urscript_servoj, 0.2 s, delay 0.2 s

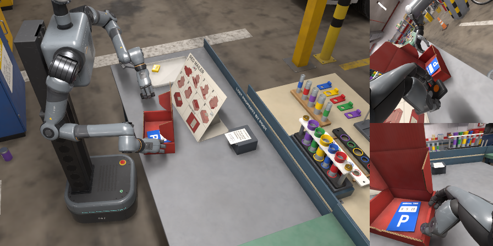R joints -26 13 12 122 55 -66 6, 396 -283 89, 0 64 -77, 99 -10 -8, 50, tips 20 15 124, 27 80 124, 6 82 125, -16 84 121. L joints 19 61 -63 137 33 -46 -5, 370 50 128, 20 1 -98, -18 98 -2, 35, tips 17 -18 123, 26 -70 126, 6 -70 124, -14 -67 121. Torso joints 766. Base. Camera 460 -1392 1353, 6 70 -71, 100 -9 0
servoj([-0.4578, 0.2347, 0.2075, 2.1293, 0.9678, -1.1546, 0.1028]) # right
rq_move(122) # right
set_thumb([0.020, 0.015, 0.124]) # right
set_index([0.027, 0.080, 0.124]) # right
set_middle([0.006, 0.082, 0.125]) # right
set_ring([-0.016, 0.084, 0.121]) # right
servoj([0.3284, 1.0618, -1.0937, 2.3867, 0.5826, -0.8054, -0.0935]) # left
rq_move(162) # left
set_thumb([0.017, -0.018, 0.123]) # left
set_index([0.026, -0.070, 0.126]) # left
set_middle([0.006, -0.070, 0.124]) # left
set_ring([-0.014, -0.067, 0.121]) # left
set_torso([0.766])
set_base([0.000, 0.000, 0.0000])

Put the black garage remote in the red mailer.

servoj([-0.4591, 0.2327, 0.2047, 2.1188, 0.9663, -1.1485, 0.0934]) # right
rq_move(111) # right
set_thumb([0.017, 0.012, 0.124]) # right
set_index([0.026, 0.082, 0.124]) # right
set_ring([-0.016, 0.083, 0.121]) # right
servoj([0.4352, 0.6434, -1.2225, 2.1880, 0.3976, -0.9943, 0.0083]) # left
rq_move(201) # left
set_thumb([0.019, -0.035, 0.121]) # left
set_index([0.025, -0.060, 0.123]) # left
set_middle([0.006, -0.067, 0.123]) # left
set_ring([-0.015, -0.067, 0.120]) # left
set_base([0.000, 0.000, -0.0002])
